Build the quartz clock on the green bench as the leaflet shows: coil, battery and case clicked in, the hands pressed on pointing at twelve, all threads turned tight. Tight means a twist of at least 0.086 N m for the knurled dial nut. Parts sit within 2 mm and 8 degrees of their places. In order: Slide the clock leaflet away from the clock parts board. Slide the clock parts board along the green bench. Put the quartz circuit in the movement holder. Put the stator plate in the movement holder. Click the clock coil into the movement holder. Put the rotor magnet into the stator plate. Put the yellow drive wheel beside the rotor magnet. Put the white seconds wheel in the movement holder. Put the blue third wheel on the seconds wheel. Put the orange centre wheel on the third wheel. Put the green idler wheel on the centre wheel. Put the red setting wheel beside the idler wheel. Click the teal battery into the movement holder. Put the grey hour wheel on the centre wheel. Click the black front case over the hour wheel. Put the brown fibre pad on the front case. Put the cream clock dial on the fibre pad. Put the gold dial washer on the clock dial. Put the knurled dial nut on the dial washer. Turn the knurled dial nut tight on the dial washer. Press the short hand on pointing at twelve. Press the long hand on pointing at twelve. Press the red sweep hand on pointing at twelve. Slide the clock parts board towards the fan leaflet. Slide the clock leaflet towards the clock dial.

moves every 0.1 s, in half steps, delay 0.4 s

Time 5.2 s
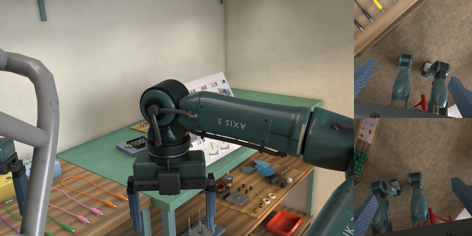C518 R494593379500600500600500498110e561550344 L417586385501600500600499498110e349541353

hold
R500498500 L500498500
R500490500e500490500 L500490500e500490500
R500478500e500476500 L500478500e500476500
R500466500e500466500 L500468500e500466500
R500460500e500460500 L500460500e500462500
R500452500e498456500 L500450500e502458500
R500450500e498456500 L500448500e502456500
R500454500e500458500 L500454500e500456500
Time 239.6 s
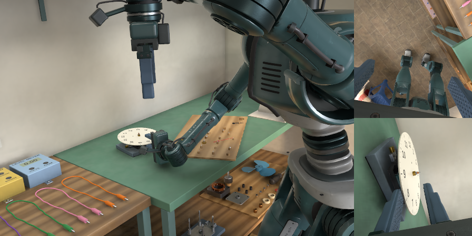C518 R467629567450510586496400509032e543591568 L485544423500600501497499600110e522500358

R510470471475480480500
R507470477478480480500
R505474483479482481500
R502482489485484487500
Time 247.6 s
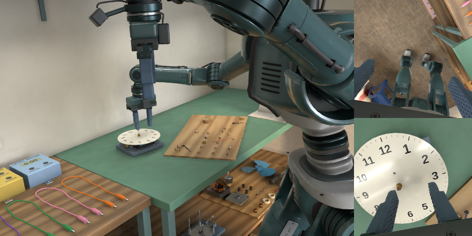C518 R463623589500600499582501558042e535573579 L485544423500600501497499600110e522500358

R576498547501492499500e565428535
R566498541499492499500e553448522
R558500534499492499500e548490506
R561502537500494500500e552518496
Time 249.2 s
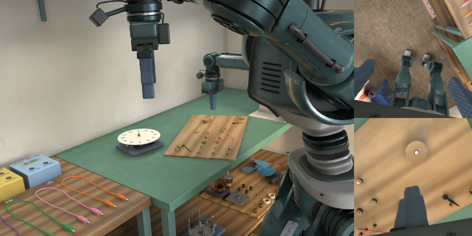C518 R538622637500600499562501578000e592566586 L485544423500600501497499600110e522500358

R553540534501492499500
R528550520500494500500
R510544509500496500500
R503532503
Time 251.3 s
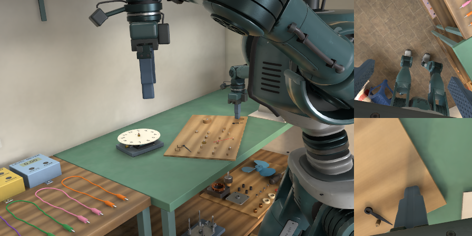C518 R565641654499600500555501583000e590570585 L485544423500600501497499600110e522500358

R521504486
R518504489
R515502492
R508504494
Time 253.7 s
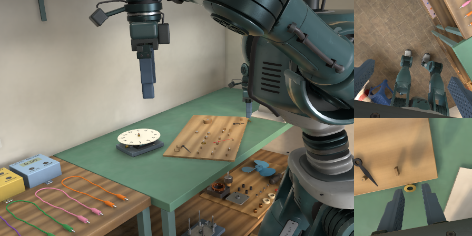C518 R577636647499600500533500594027e604571578 L485544423500600501497499600110e522500358

R492500506500528500500
hold
hold
hold
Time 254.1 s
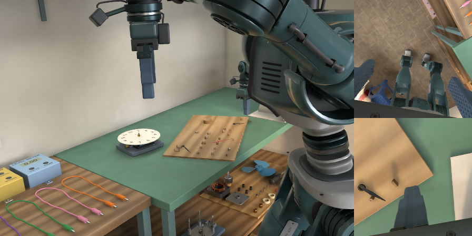C518 R574634649500600500567500574000e601572579 L485544423500600501497499600110e522500358

R500516500500492500500
R501530499500488500500
R501530499500492500500
R500522500
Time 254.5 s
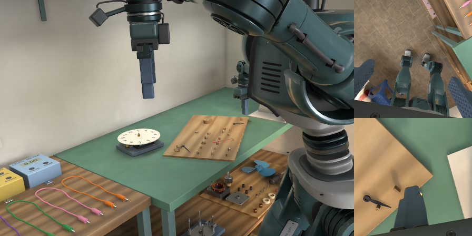C518 R573634650500600500576500565000e599572580 L485544423500600501497499600110e522500358

R500514500
R500508500
R501504499
R503504497
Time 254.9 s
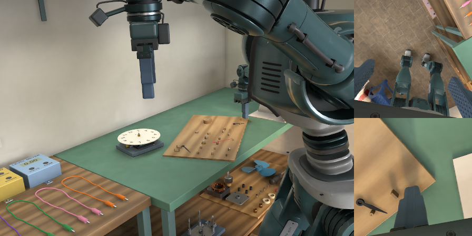C518 R573639650500600500572500569000e598574580 L485544423500600501497499600110e522500358

R505504494
R507504493
hold
hold
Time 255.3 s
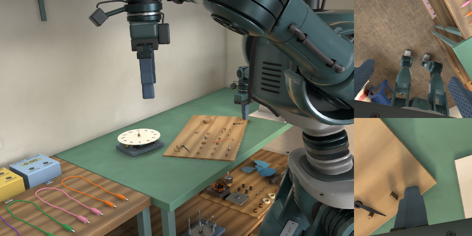C518 R573641649499600500572500570000e597574579 L485544423500600501497499600110e522500358

hold
R504492498497498500527
R506480497499492499500
R506478497500468500500
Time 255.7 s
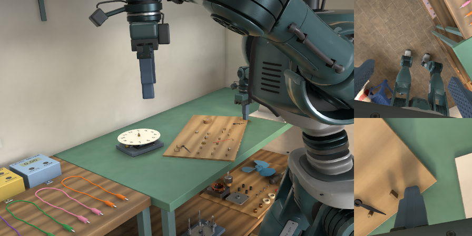C518 R573641649499600501572500570000e598575579 L485544423500600501497499600110e522500358

R510486492500444500500
R514492491500436500500
R515498492500440500500
R510500495500462500500
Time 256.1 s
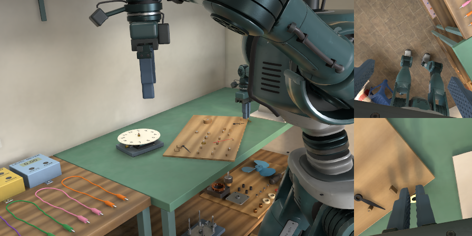C518 R574638648500600500568500574015e599574579 L485544423500600501497499600110e522500358

hold
hold
R497492500500518500473
R494486503499538501500
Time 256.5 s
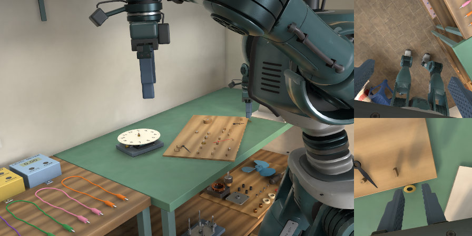C518 R577637647500600500533500594027e604572578 L485544423500600501497499600110e522500358

R488490508499548501500
R482494511500552500500
R482498511499548499500
R486500509500542500500
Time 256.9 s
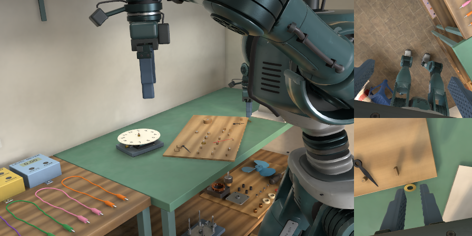C518 R577635647499600500536500593018e604572577 L485544423500600501497499600110e522500358

R492500506500526500500
hold
hold
hold
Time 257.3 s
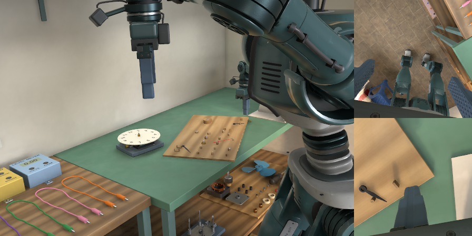C518 R574634649499600499564501577000e600572579 L485544423500600501497499600110e522500358

R501516501
R501530501
R501530501
R500522500
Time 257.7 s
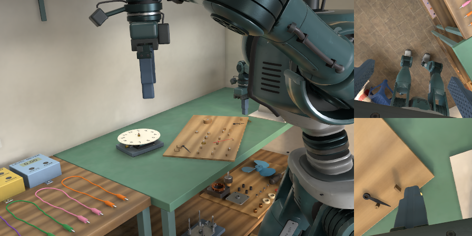C518 R573634649499600499573501569000e599573580 L485544423500600501497499600110e522500358

R500514500
hold
R503504497
R504504496
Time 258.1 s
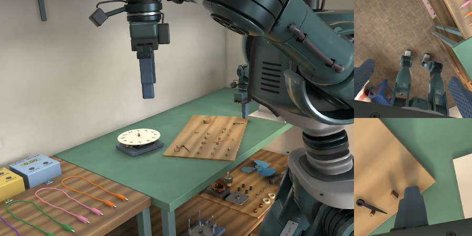C518 R573640650499600499572501569000e597574580 L485544423500600501497499600110e522500358

R505504494
R507504493
hold
hold
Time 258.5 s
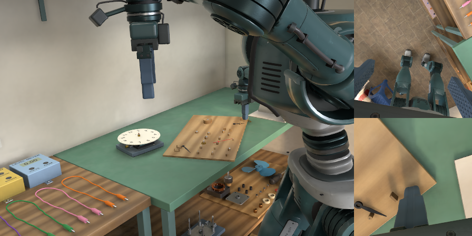C518 R573641650499600500572501569000e597574580 L485544423500600501497499600110e522500358

hold
R506492497499498499527
R506482497499492499500
R506478497500468500500
R508484494500444500500
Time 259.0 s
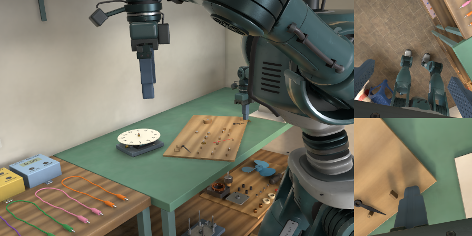C518 R573641649499600500572501569000e598575579 L485544423500600501497499600110e522500358

R514492491500436500500
R514498491499440501500
R510500495500462500500
hold
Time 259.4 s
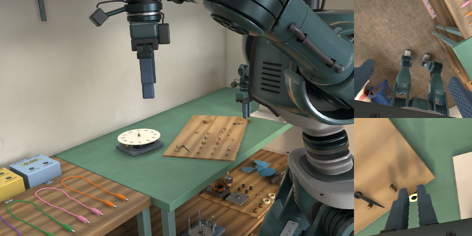C518 R574638649499600499568501573014e600573579 L485544423500600501497499600110e522500358

R500500500500498500500
hold
hold
R496492502500518500473
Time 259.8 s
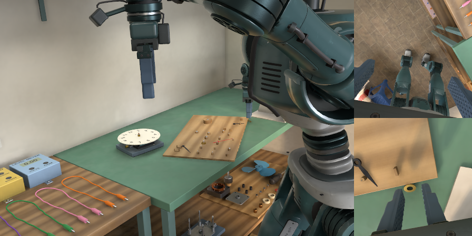C518 R577637647499600499530501595027e604572578 L485544423500600501497499600110e522500358

R493486505500538500500e499494504
R488490508500548500500
R485496511500552500500
R483498509500548500500
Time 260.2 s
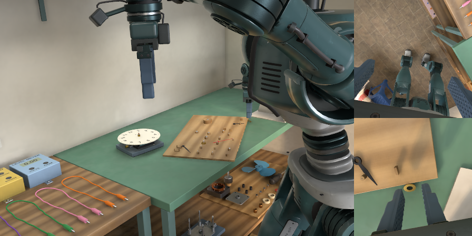C518 R577637647499600499528501596027e604572578 L485544423500600501497499600110e522500358

R486498509500542500500
R492500506500524500500
R497500503500508500500
hold
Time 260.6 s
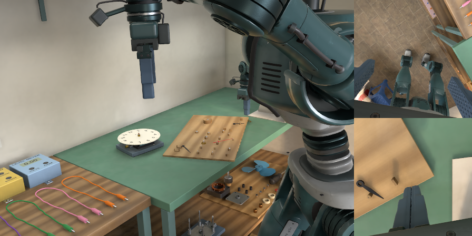C518 R575635648499600499558501582000e602572579 L485544423500600501497499600110e522500358

hold
R500516500500506497500
R503530500498510496500
R503530500500508497500
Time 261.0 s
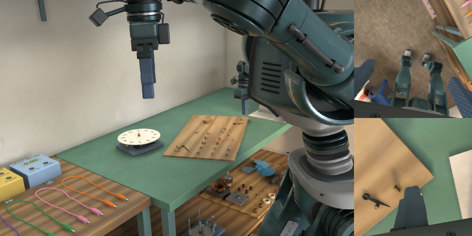C518 R573634650499600499573501569000e599572580 L485544423500600501497499600110e522500358

R500522500
R500512500500500500500
R500506500
R501504499
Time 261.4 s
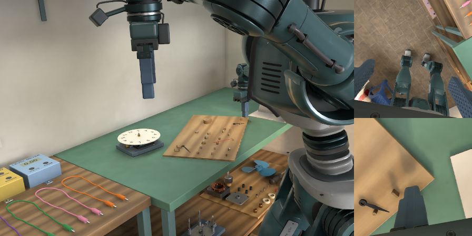C518 R573638650501600499575500566000e598573580 L485544423500600501497499600110e522500358

R504504496
R505504494
R507504493
hold
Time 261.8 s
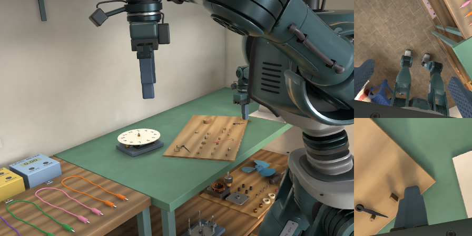C518 R573641650501600499576500565000e596574580 L485544423500600501497499600110e522500358

hold
hold
R504490496499496499527
R506478497499486499500
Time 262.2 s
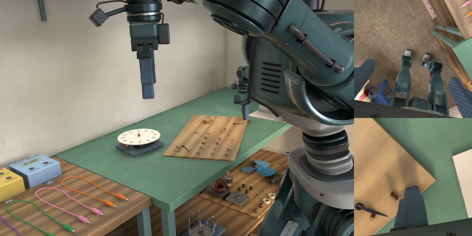C518 R573641649500600499576500565000e597574580 L485544423500600501497499600110e522500358

R507476495500462500500
R512486490500440500500
R516494488497432500500
R518498489497436500500
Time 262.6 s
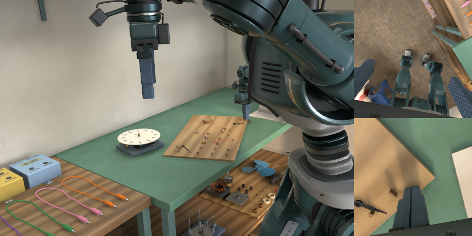C518 R574639649501600499575500567005e598574579 L485544423500600501497499600110e522500358

R510500492500460500500
hold
R500500500
hold
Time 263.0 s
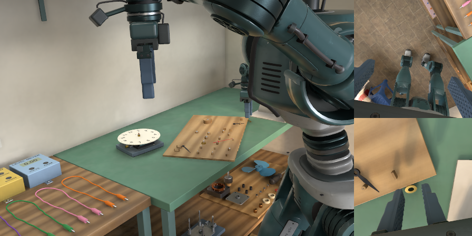C518 R577636647501600499540501592027e603572578 L485544423500600501497499600110e522500358

R500502500
R500514497
R497524494
R498526496499500499500
R500520497
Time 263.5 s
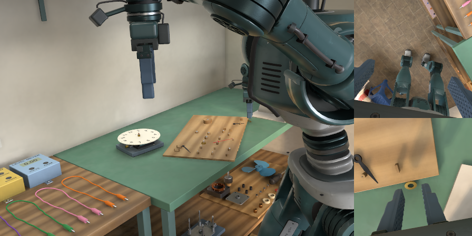C518 R578636646501600499529500596027e605571577 L485544423500600501497499600110e522500358

R500512500
R500506500
R500502500
hold
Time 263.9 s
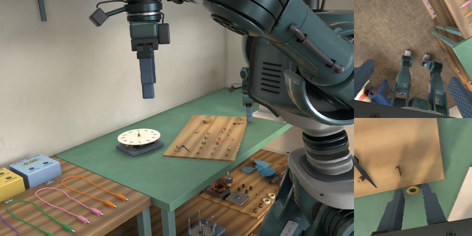C518 R577641645502600499529501596027e604573577 L485544423500600501497499600110e522500358

R500500500500500500496
hold
R500500500500500500496
hold
R500500500500500500496
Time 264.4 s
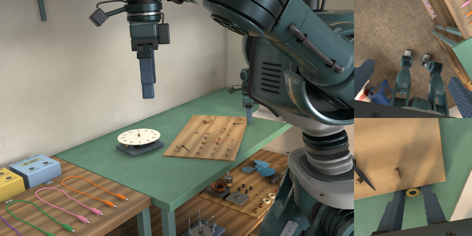C518 R577642645502600499529501596027e603573577 L485544423500600501497499600110e522500358

hold
R500500500500500500496
hold
hold
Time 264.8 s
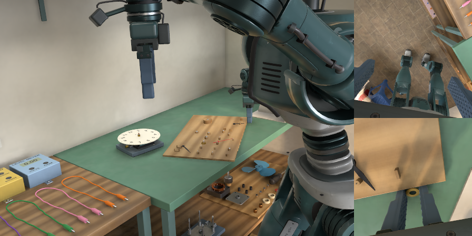C518 R577642645502600499529501596020e603573577 L485544423500600501497499600110e522500358

R500482500
R499464499500502500500
R497444497499510501500e510494498
R493428496497522503500e507496498
R471418487497536503500
R447420476496544502500
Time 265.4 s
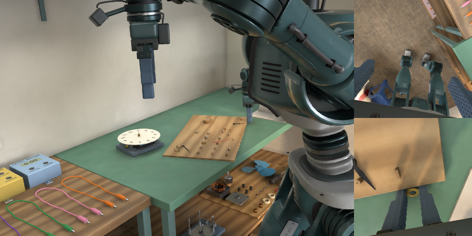C518 R577641645502600499529501596019e604573577 L485544423500600501497499600110e522500358

R419448461494550503500
R394480450494552503500e475518504
R386498444494554503500e466522504
R381500443494554503500e458526505
